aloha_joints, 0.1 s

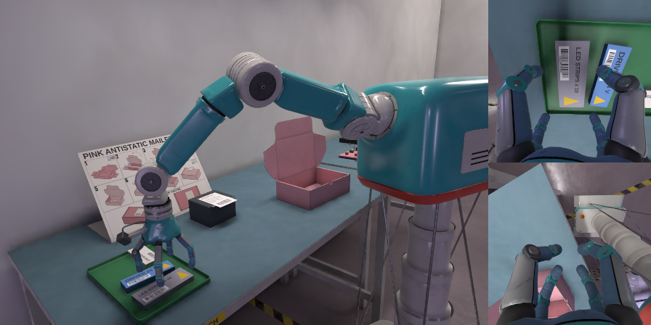R joints 62 49 -53 137 84 -99 -39, 296 -151 947, 0 9 -100, -70 71 7, 35, tips 0 -24 123, 25 0 123, 0 24 123, -25 0 123. L joints 43 118 -115 75 -25 44 -1, 73 787 866, 0 1 -100, 36 93 1, 101, tips 0 57 123, 57 0 123, 0 -57 123, -57 0 123. Torso joints 437. Base. Camera -606 869 1282, 89 -38 -27, -41 -91 -5
[0.756, 2.058, -2.014, 1.305, -0.445, 0.770, -0.021, 0.80, 0.000, 0.057, 0.123, 0.057, 0.000, 0.123, 0.000, -0.057, 0.123, -0.057, 0.000, 0.123, 1.083, 0.855, -0.926, 2.393, 1.466, -1.729, -0.674, 0.28, 0.000, -0.024, 0.123, 0.025, 0.000, 0.123, 0.000, 0.024, 0.123, -0.025, 0.000, 0.123, 0.437, 0.000, 0.000, 0.000]

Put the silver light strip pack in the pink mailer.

[0.749, 1.987, -2.093, 1.176, -0.297, 0.806, -0.147, 0.70, 0.000, 0.052, 0.123, 0.052, 0.000, 0.124, 0.000, -0.052, 0.124, -0.052, 0.000, 0.124, 1.083, 0.856, -0.926, 2.392, 1.466, -1.729, -0.675, 0.28, 0.000, -0.024, 0.123, 0.025, 0.000, 0.123, 0.000, 0.025, 0.123, -0.025, 0.000, 0.123, 0.437, 0.000, 0.000, 0.000]
